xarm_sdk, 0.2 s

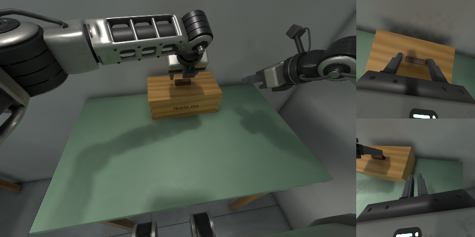R 473 -295 158, 71 29 -64, 37 -93 0, 10. L 555 -93 143, 58 1 -82, 2 -100 0, 68. Base. Head -9 49. Camera 117 -12 416, 65 -10 -75, -15 -99 0
right.set_servo_cartesian([473.1, -294.9, 157.6, 179.8, -50.1, 22.1])
right.set_gripper_position(77)
left.set_servo_cartesian([555.5, -93.4, 143.1, -179.9, -35.2, 0.8])
left.set_gripper_position(523)
base.move(0.0, 0.0, 0.0)
head.move(-8.5, 48.8)

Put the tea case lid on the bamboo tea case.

right.set_servo_cartesian([472.9, -294.6, 157.9, 179.8, -50.1, 22.1])
left.set_servo_cartesian([540.5, -77.1, 169.7, -179.9, -35.1, 0.8])
left.set_gripper_position(570)
base.move(-0.2, 0.0, 0.0)
